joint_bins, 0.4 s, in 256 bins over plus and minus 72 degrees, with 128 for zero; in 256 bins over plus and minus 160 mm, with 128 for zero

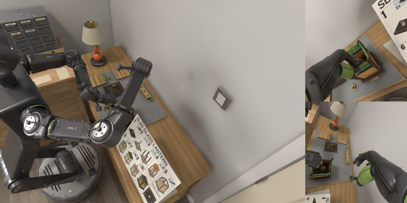R joints 121 55 -99 82 -61 74 160, 522 -262 433, 0 1 -100, 65 76 1, 41, tips 15 19 124, 24 75 126, 6 75 125, -10 41 66, -22 39 59. L joints 81 -6 -94 99 42 -93 94, 399 -158 176, 4 0 -100, -98 18 -3, 0, tips 15 -40 124, 24 -53 125, 7 -53 125, -10 -41 58, -21 -38 54. Torso joints 431. Base. Camera 101 -791 1130, 44 43 -78, 77 -64 8

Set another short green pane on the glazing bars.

128 128 128 128 128 128 128 110 128 128 128 128 128 128 128 128 128 128 128 128 128 128 128 128 128 128 128 128 128 128 13 126 144 133 130 118 130 129 118 131 128 128 128 128 128 128 128 128 128 128
